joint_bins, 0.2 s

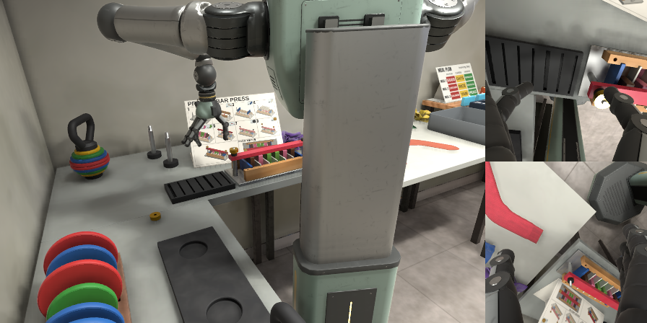R joints 124 53 -125 129 -72 10 8, 419 -262 260, 1 0 -100, -90 44 0, 126, tips 0 -76 145, 23 74 147, 0 74 147, -23 74 147. L joints 104 61 -120 123 -71 -3 -96, 419 306 166, 0 -1 -100, 42 -91 1, 88, tips 0 57 145, 23 -99 132, 0 -49 146, -23 -102 129. Torso joints 901. Base. Camera -701 268 548, 92 -6 -39, -8 -100 -4

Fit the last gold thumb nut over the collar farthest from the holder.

129 132 127 127 126 128 132 255 128 128 128 128 128 128 128 128 128 128 128 128 128 128 128 128 128 128 128 142 128 124 128 128 128 128 128 134 128 128 128 128 128 128 128 128
